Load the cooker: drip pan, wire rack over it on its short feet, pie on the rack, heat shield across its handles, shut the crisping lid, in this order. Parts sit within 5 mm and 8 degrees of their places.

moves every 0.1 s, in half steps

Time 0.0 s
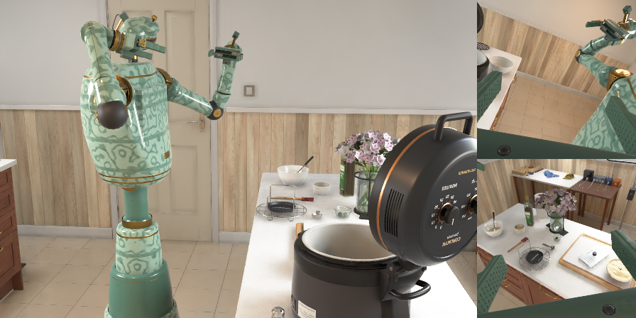C513 R431513711583530546553479418110e405555647 L482520820487507401402485512110e467585878

hold
hold
R501498504500498500500
R500498510498494498500e500500500
R501498516498490498500e500502500
R501498520498484498500e500504502
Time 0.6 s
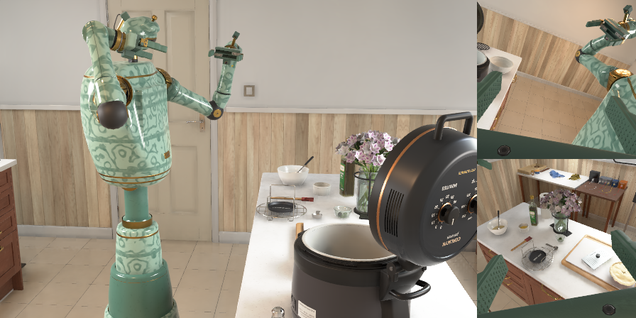C513 R431513714581530550557478421110e405555648 L482520819487507401402485512110e467585878

R500496526498480498500e500506500
R498496535497476496500e498504500
R496494541499472496500e500508500
R493490546502468498500e504504501
R488486551506464497500e502508500
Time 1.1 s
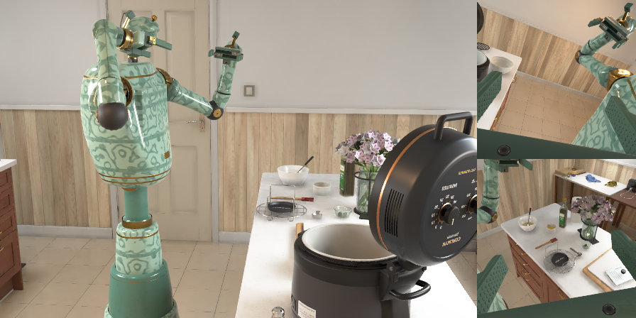C513 R430511724566529569575476439110e405556648 L482520819487507401402485512110e467585878

R484482553512460498500e500512500
R480476554518458499500e500514500
R474468551524456500500e502514502
R473458547533456503500e503514504 L498498500
R476446538540458508500e500512502
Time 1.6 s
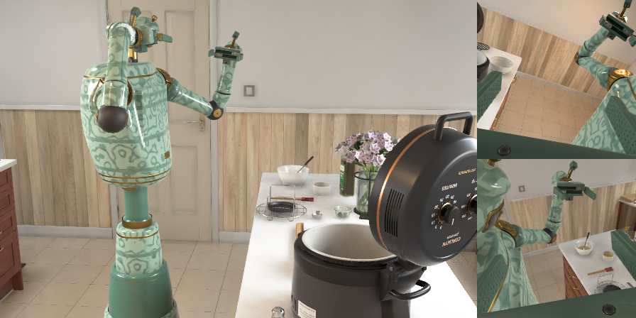C513 R425503738533511594594487468110e405558648 L482520819487507401402485512110e467585878

R480436528546460511500e500514502
R490426512555464515500e505518505
R507418495560470521500e503518504
R529414479565478526500e498514502
R553416463568486534500e496514501
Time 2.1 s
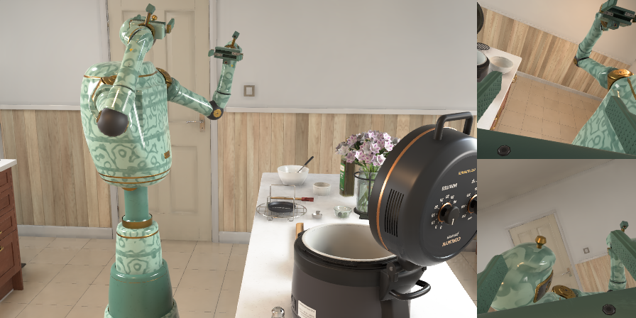C513 R427482738510463593599515496110e405561648 L482520819487507401402485512110e467585878

R579428447571494539500e496516503
R607446432570502545500e496518503
R629470422567510552500
R646500416562518559500 L500500500
R656536414557524564500e494514501
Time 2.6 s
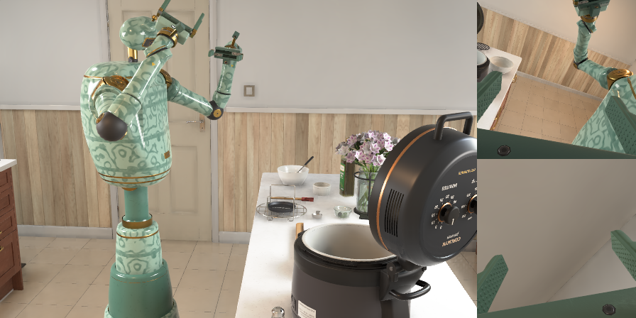C513 R459474718542428555582557511110e404564649 L482520819487507401402485512110e467585878

R658570414549528567500e496516503
R655604418540532571500e494512501
R640632425532534574500e494510501
R619654432524534575500e494510501
R592666443516532572500e494508501
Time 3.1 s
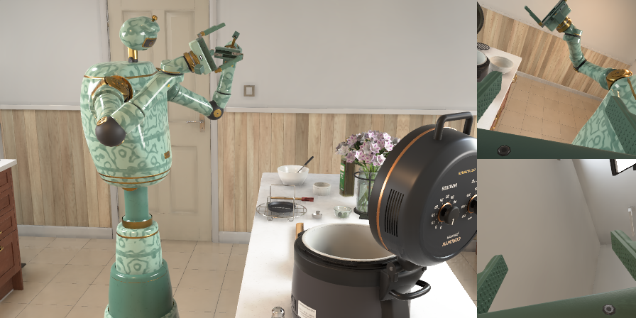C513 R496506698591462516535592517110e403569649 L482520819487507401402485512110e467585878

R567672451509530571500e494506499
R546674456505526570500e496506501
R525666464499522567500e496506501
R505656471496520561500e498506502
R492640475493516556500e498506502
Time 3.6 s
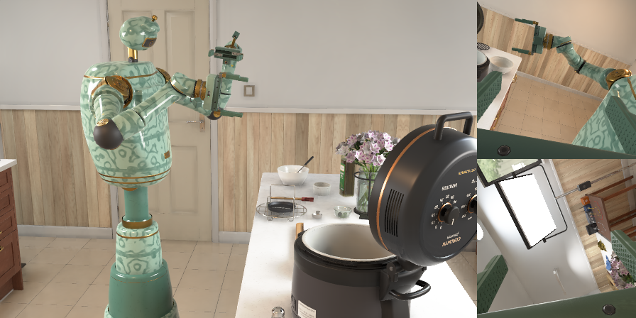C513 R505551688598521494480597516110e401571649 L482520819487507401402485512110e467585878

R482622479492512550500e498506502
R477604483493510544500e500506502
R476586488494506537500e498506500
R478568489493504532500
R480550491494504523500
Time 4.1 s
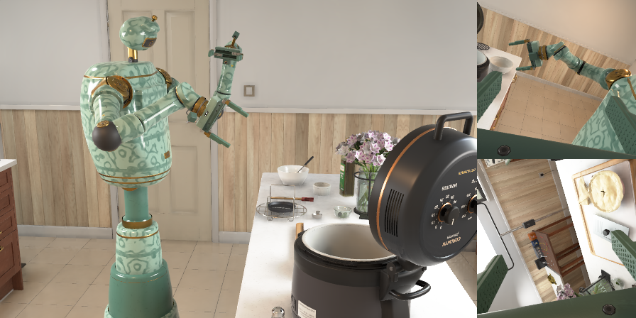C513 R499576684584553485449585512110e400572650 L482520819487507401402485512110e467585878

R485534496497502517500
R490518500
R496506499499500504500
hold
hold
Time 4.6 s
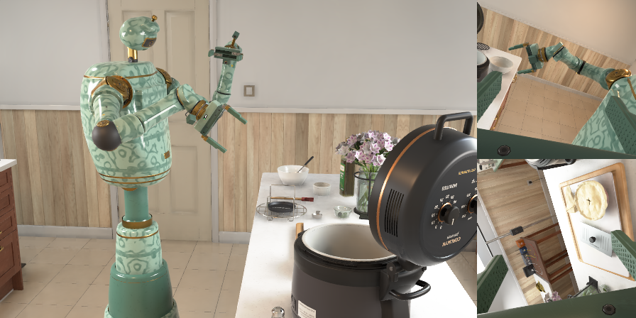C513 R498579683580558484443582511110e400572650 L482520819487507401402485512110e467585878

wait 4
R498498500
hold
hold
hold
B501500501
B504501505
B508502511
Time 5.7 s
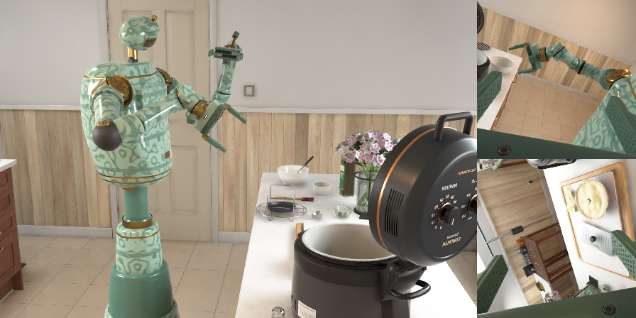C513 R498579684580557485444582511110e401572650 L482520820487507401402485512110e467585878

B512503517
B516504522
B520505526
B523505530
B525506534
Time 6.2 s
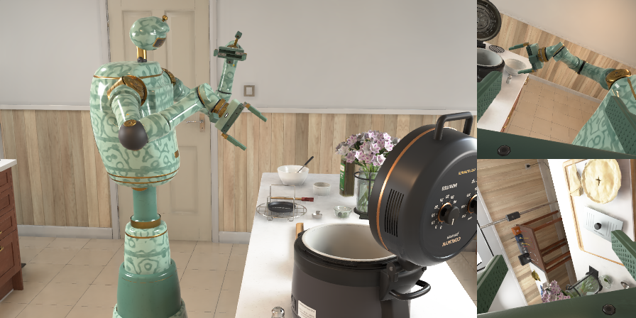C513 R517579695581557492443582505110e423572652 L488520829496507400401485503110e468585885

R502500502 B527507535
B529508538
B529508539
B529507538
B528507537
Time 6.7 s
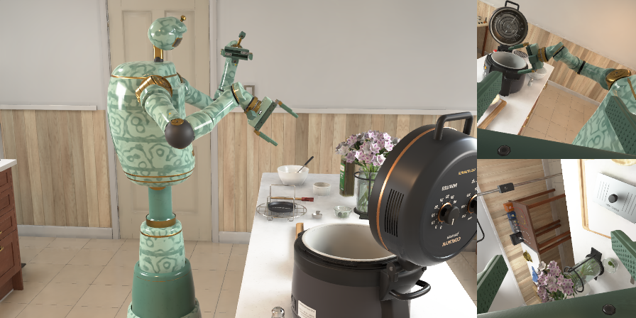C513 R544579715582558504442582497110e457572659 L497520844510507401402485489110e468585897

B526507535
B524506533
B522505529
B519504524
B515504520
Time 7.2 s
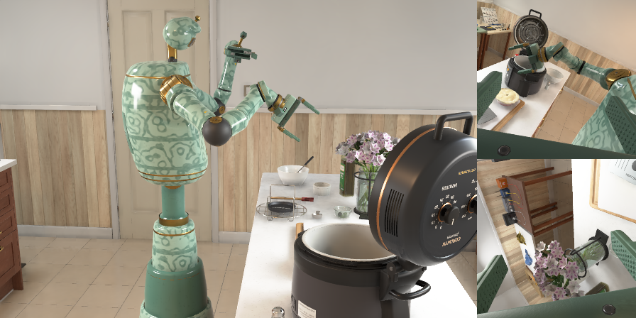C513 R564579735581558513443582491110e484572669 L502520857522507403404485477110e468585906

B511503515
B507501509
hold
hold
hold
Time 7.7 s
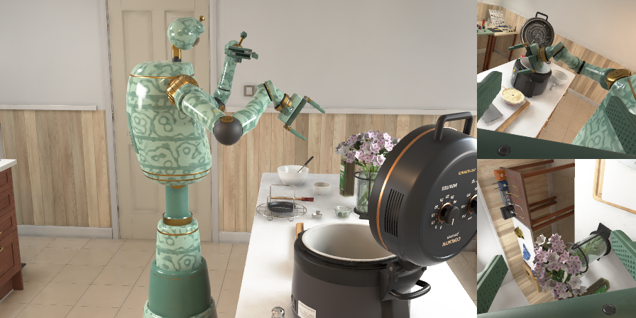C513 R569579740580558515444582489110e491572672 L503520860525507403405485475110e467585909

hold
hold
hold
L500498498
L499496492496504501500
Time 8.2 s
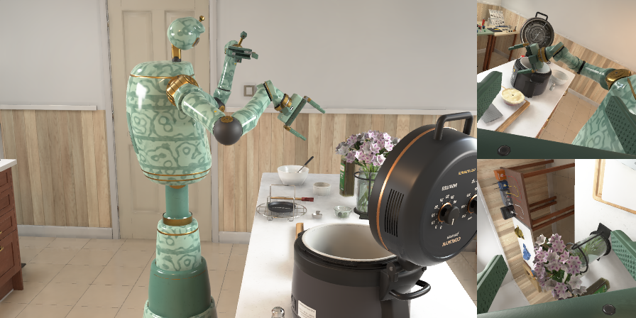C513 R569579740580558515444582489110e491572672 L503520860525507403405485475110e467585908

L498496488494508503500e502504498
L499494484490510504500e498502500
L501490480486514504500e501506496
L500488476483518507500e505508491
L501484471479520509500e504508489
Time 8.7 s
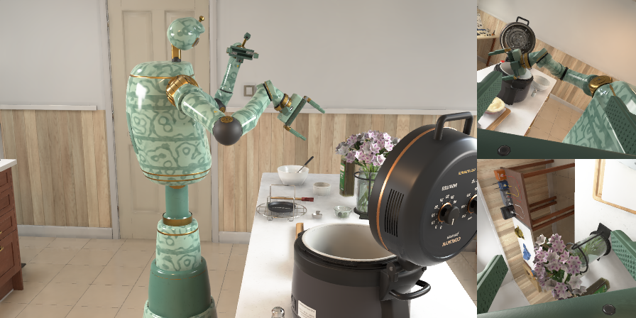C513 R568579740580558515444582489110e491572672 L503518855513497401403479488110e468586907

L503480471474522514500e504510489
L505478471470524517500e506512487
L510476472465526522500e506514485
L516472475460528529500e505516483
L527472479459528535500e505516483
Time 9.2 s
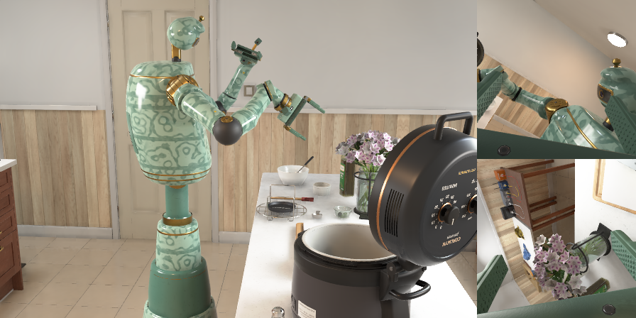C513 R569579740580558515444582489110e491572672 L506512847493469405410462519110e470589903

L542474481456528543500e507518479
L556480483454526552500e504520477
L576490484451526563500e504522477
L596506482453526570500e504522477
L616528477456524580500e504522475
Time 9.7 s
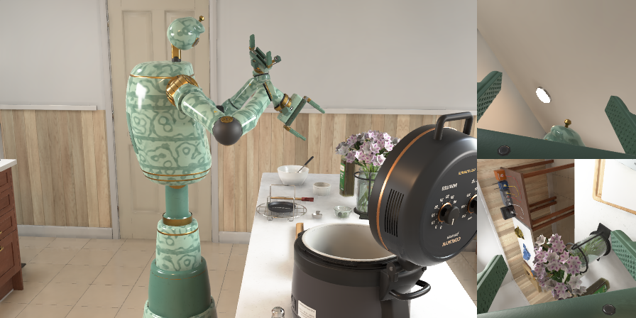C513 R568579740580558515444582489110e491572672 L521508843497433426441441556110e472594898

L628556465461522587500e502522473
L636592450467522596500e500524474
L635630434472524604500e498524472
L630666416481520608500e499522472
L613682411496510604500e504512477
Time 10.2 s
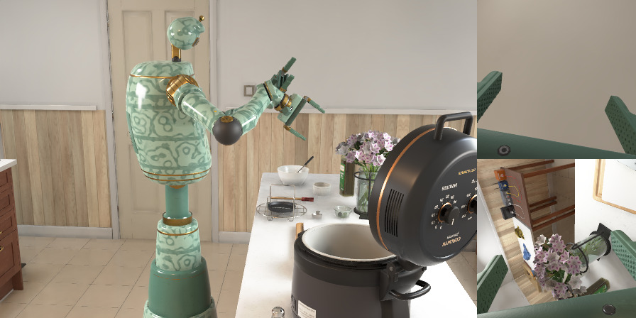C513 R569579740580558515444582489110e491572672 L560537826553436445519445582110e472599890

L593678422517500591500
L574662444527494579500
L553642465530492572500e518490489
L535632476532494570500e520490489
L515626481531496566500e521486491
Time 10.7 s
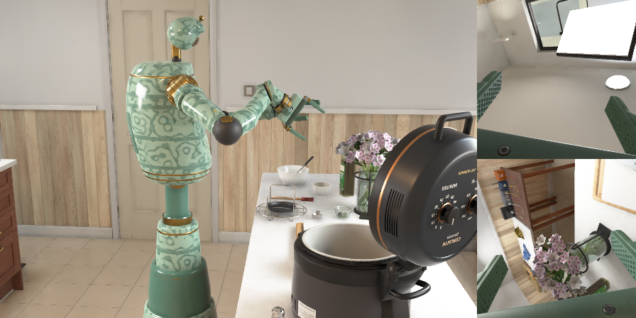C513 R569579740580558515444582489110e491572672 L578580812581499441553457573110e477598886

L496620486533498564500e521484491
L481614493534502559500e521484491
L465608498534504557500e521484491
L456598503535506555500e521482491
L447588511537510551500e520482489
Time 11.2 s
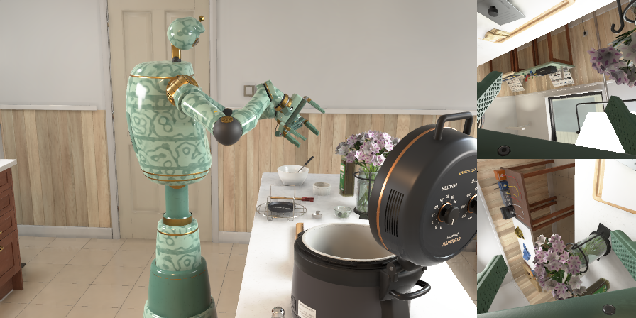C513 R569579740580558515444582489110e491572672 L571610811564558449575472560110e482594883

L442574515538512547500e518484489
L440562520537512543500e518484489
L441550524535514539500e518484489
L446538527534514533500e515484492
L448530531533514529500e515486492
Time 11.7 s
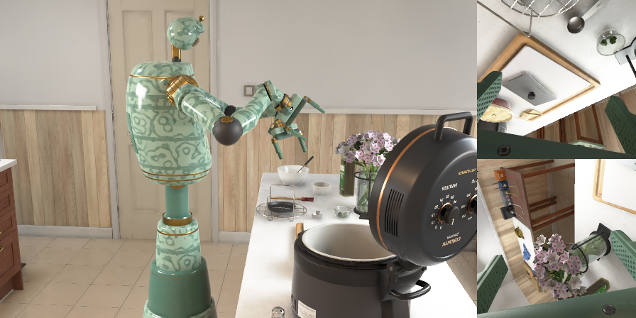C513 R569579740580558515444582489110e491572672 L555626816530590468589485543110e486591881

L454522532530516525500e513486492
L460514531528516524500e513488490
L466508530526514520500e511488490
L472506527521514517500e509490492
L478502526518512513500e509490494
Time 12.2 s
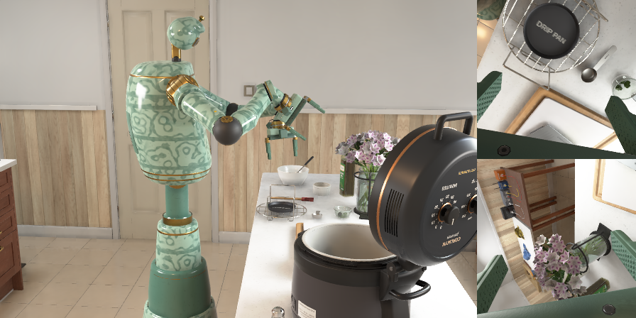C513 R569579740580558515444582489110e491572672 L545630824508599488596496527110e488588879

L481500521516510512500e507492495
L486500516513510508500e507494495
L490500514511508506500e505496495
L491498509507504505500e504498497
L495498505504502501500
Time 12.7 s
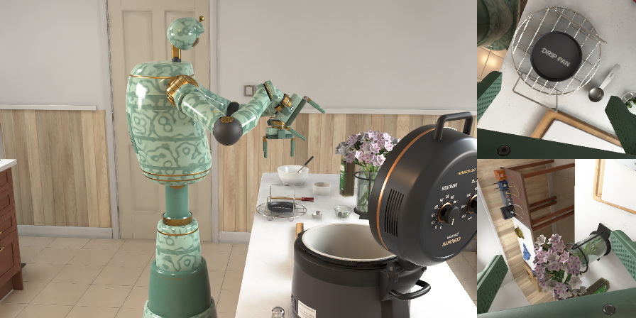C513 R569579740580558515444582489110e491572672 L542630829500600499598500519110e490586878

hold
hold
L500498500
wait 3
R498502500 L500502500
R500512500e500506498 L500512500e505496507
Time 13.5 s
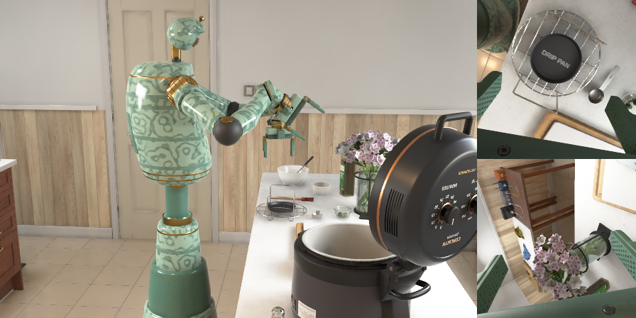C513 R569579740580558515444582489110e491572672 L541630829500600500598500519110e490586878

R500526500e501518496 L498526500e510500515
R500538500e501530496 L498540500e510512515
R500548500e499538496 L500550502e508522511
R500550500e497538496 L500550502e505528507
R498546500e499536496 L498544500e505528505
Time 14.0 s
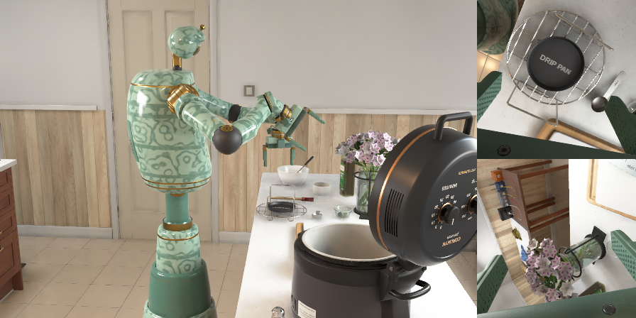C513 R569590740580558515444582489110e491580671 L542642829500600500598500519110e492590881

R498536500e502534498 L498536500e507526505
R498536500e502534498 L500536500e507526505
R500538500e502536498 L500538500500500502500e507528505
R500542500e502538498 L500540500e507532505
R500542500e502540498 L498542500e505534507
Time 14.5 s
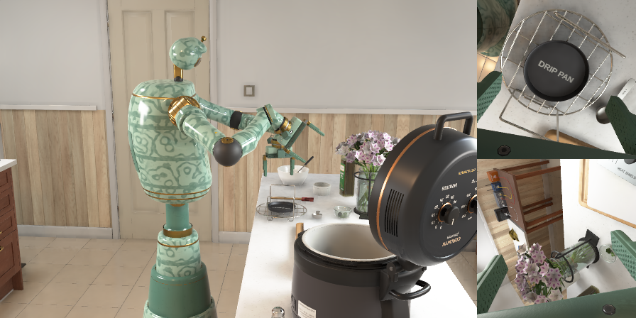C513 R569602740580558516443582489110e491590670 L542653829500600500598500519110e494598883

R498540500e502538498 L498540500e505532507
R498538500e502536498 L498538500e507530507
R498540500e502538498 L498540500e507528507
R500534500e504536497 L500534500e509524509
R500520500e506528499 L500520500e509514509
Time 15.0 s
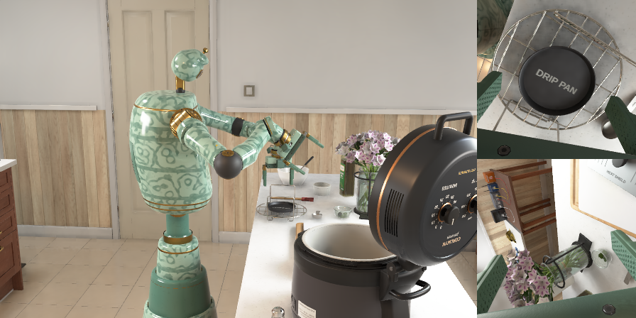C513 R569612740580557515444582489110e491600670 L541663829500600500598500519110e496606885

R498508500 L498510500e505502507
hold
hold
hold
L500500500
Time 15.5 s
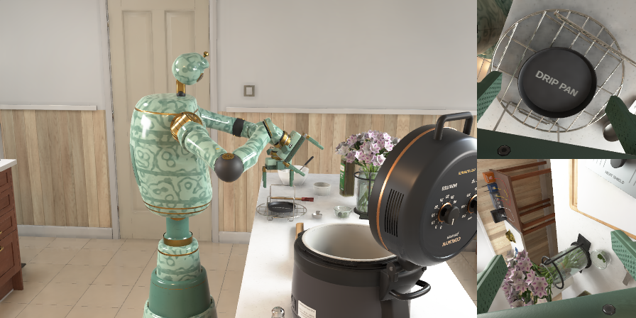C513 R568613740580558515444582489110e492602670 L541664829500600500598500519110e497606885

L502504498500500500470
L510524484
L515546469
L517560465
L516564471
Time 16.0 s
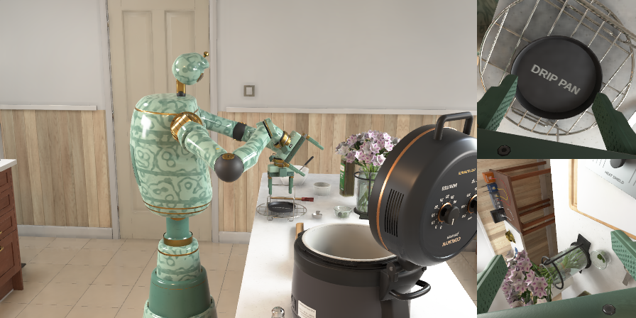C513 R569613740580558515443582489110e492602670 L544673824499600500598501519080e498611878

L509560482
L503550493
L500538500
L498528500
L500516500500500498500
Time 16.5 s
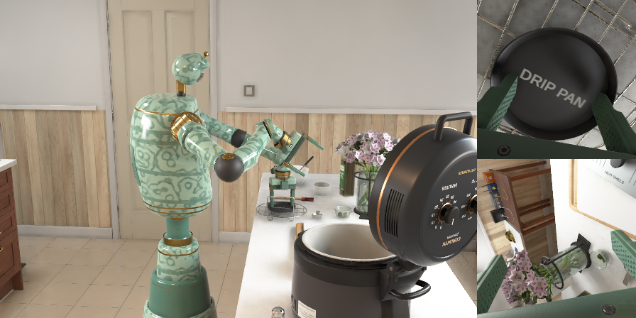C513 R569613740580558515443582489110e492602670 L545686822499600500598501519080e496618873

L500506500500500498520
hold
L498500500
hold
hold
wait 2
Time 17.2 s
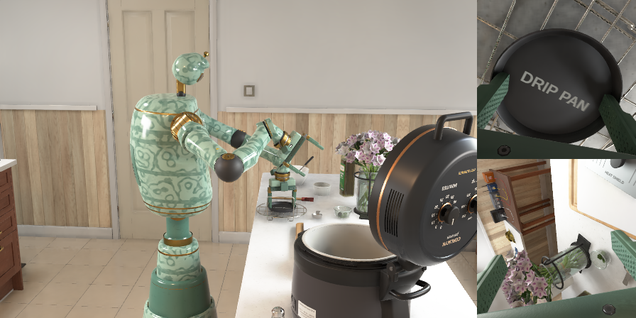C513 R569613740580558515443582489110e492602670 L545687822500600500598500519096e496619873

R490518526500504510460 L498476500
R482538553499506520460 L498452500
R479546572498508525460 L500434502
R477552581499508529462 L500420502
R473554583499508531500 L499406504
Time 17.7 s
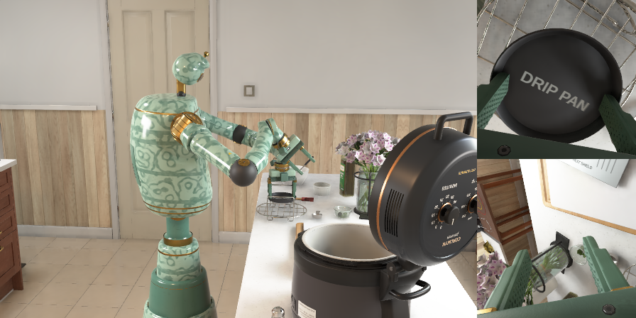C513 R564623754569571511429570492042e505610683 L545673822501600500598499519096e498612876

R471554584499508531500 L495396509
R471554582499510531500 L490398526506500501500
R471554584499510531500 L482406550514500500500
R471554584499508531500 L475420571518500499500
R471552584499508531500 L469432586522500498500
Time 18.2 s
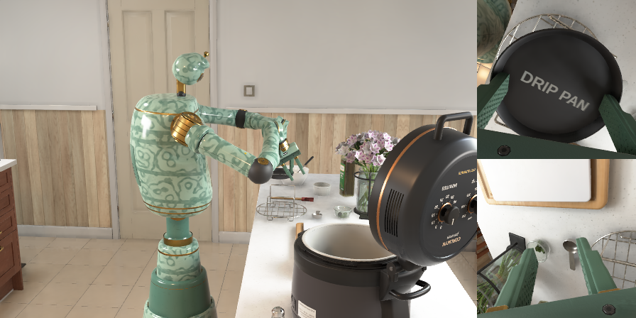C513 R557639776546588505412547498042e519613706 L542648832502600508598497519096e499594886

R471552584499508533500 L466438593524500500500
R471552582499508533500 L466438593524500500500
R471552582501508530500e507516584 L468440590522500500500
R469552582501508530500e500522587 L466438593524500498500
R469550582501508528500 L466438593524500498500
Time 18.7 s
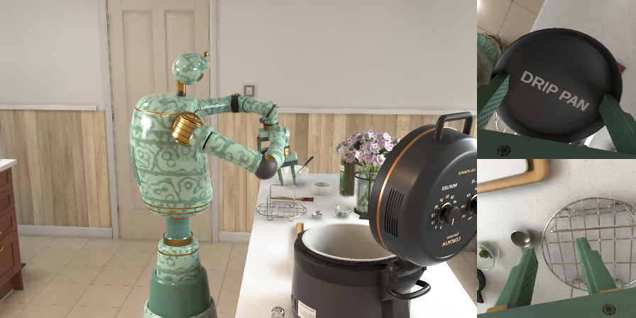C513 R550653799518598501402518505042e523616730 L534632856504596529598491518096e491577901

R472546575500508526500 L466438591524500500500
R477538560500506522500 L466438591524498500500
R483528543501504518500 L466436593524498498500e448454539
R491512522 L468438588522500498500e447456533
R497502507502502502500 L469440584522500500500e443442525
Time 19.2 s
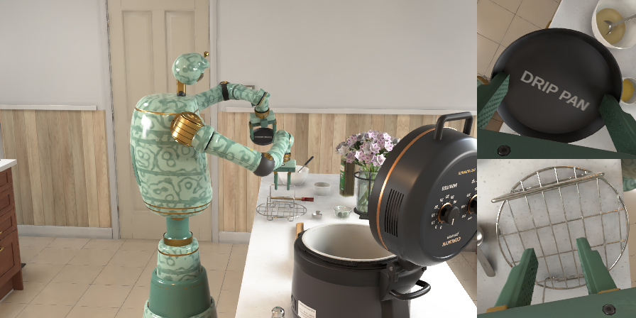C513 R545662814500600499401500510042e521618746 L525615881506588547598485515096e477564912

R500500500 L475450569520500499500e450444516
L482462550514498500500
L490480528508498501500
L496494511
hold
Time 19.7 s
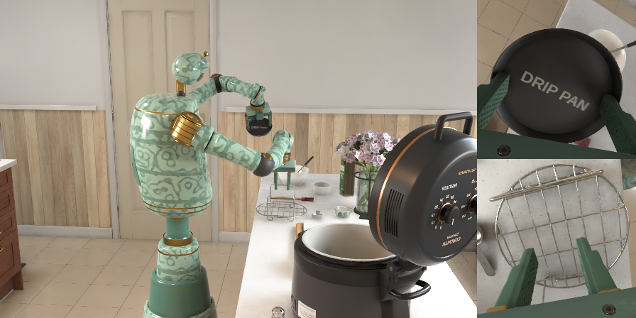C513 R545662814500600500401500511042e521618746 L521607893506582556598483514096e469556915

hold
hold
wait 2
L500496498
hold
hold
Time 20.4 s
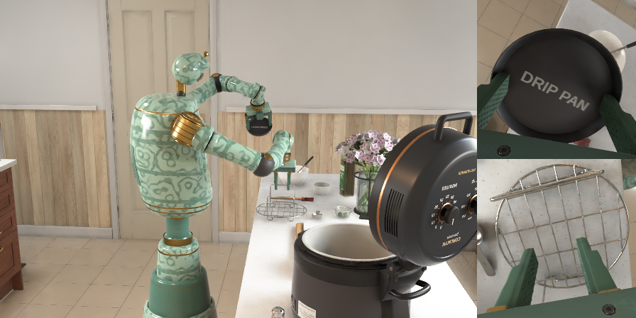C513 R545662814500600500401500511042e521618746 L521607892506582557598483514096e469556915

hold
R498522512
R498548525
R497564531
R499568529502498500500
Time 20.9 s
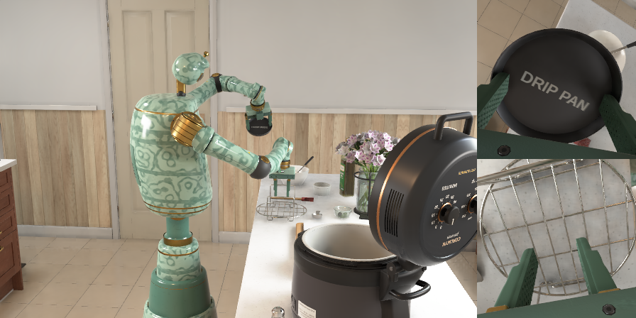C513 R545673819499600500401499511042e518622751 L521607893506582557598483514096e469556915

R497566521
R498562512
R499552506
R498542502
R498532502
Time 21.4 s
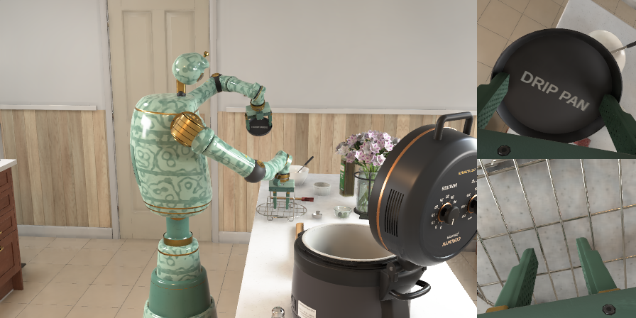C513 R545687822500600501401500510042e513627756 L521607892506582557598483514096e469556915

R498524500
R500514498
hold
hold
R498498500500500500460
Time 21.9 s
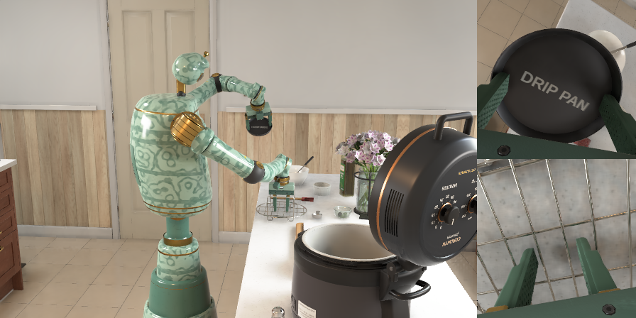C513 R545690822500600501401500510040e512628757 L521607892506582557598483514096e469556915

R498498500500500500460
R498498500500500500472
hold
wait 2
R500478500
R500452500
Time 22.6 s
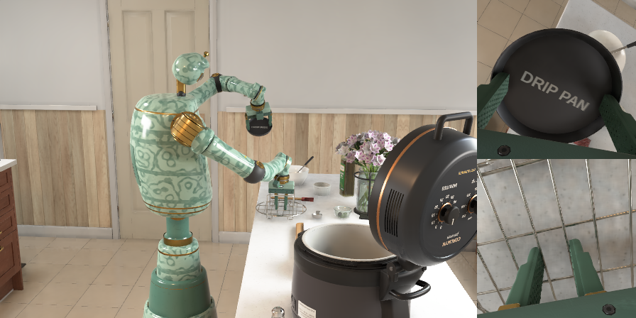C513 R544687822500600501401500510028e512628756 L521607893506582557598483514096e469556915

R500432500
R500418498
R501406492
R499402482
R496406462500496500500
